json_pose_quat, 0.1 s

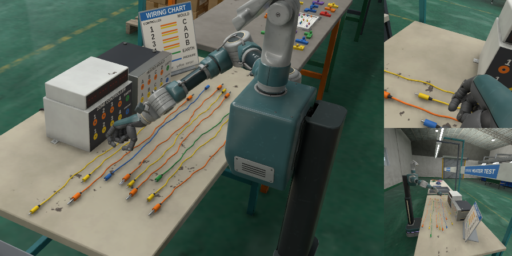R 550 -97 961, 0 43 -90, 100 -3 -2, 12, tips 17 28 106, 17 66 108, 6 44 75, -10 40 66, -21 39 60. Base. Camera -223 1110 1948, 33 -78 -53, -90 -43 7
{"arm": {"position": [0.550, -0.097, 0.961], "rotation": [0.159, -0.703, -0.676, -0.153], "gripper": 0.012, "thumb": [0.017, 0.028, 0.106], "index": [0.017, 0.066, 0.108], "middle": [0.006, 0.044, 0.075], "ring": [-0.010, 0.040, 0.066], "little": [-0.021, 0.039, 0.060]}, "base": [0.000, 0.000, 0.000]}

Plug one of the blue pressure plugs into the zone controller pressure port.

{"arm": {"position": [0.560, -0.098, 0.911], "rotation": [0.169, -0.703, -0.671, -0.166], "middle": [0.006, 0.044, 0.074], "ring": [-0.010, 0.041, 0.066]}}
